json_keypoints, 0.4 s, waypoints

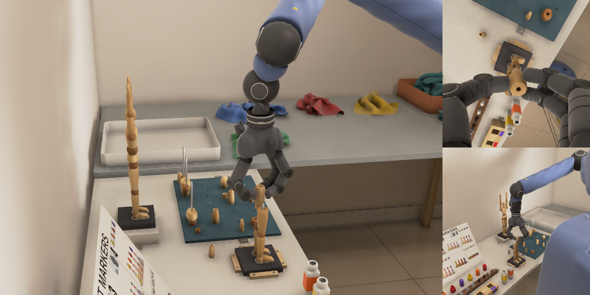R 642 29 166, -2 -4 -100, -69 -72 4, 14, tips 0 -19 158, 15 17 160, -15 17 160. Camera 471 1027 709, 23 -89 -39, -97 -26 2
{"arm": {"points": [644.5, 32.9, 286.4, 653.5, 40.9, 165.7, 629.9, 16.4, 167.2], "thumb": [0.0, -19.4, 157.8], "index": [15.2, 17.1, 159.8], "middle": [-15.2, 17.2, 159.7]}}

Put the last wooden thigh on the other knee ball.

{"arm": {"points": [643.8, 33.2, 249.2, 648.2, 36.4, 128.9, 634.2, 21.9, 129.7], "thumb": [0.0, -16.9, 157.8], "index": [15.2, 14.5, 158.5], "middle": [-15.2, 12.8, 157.4]}}
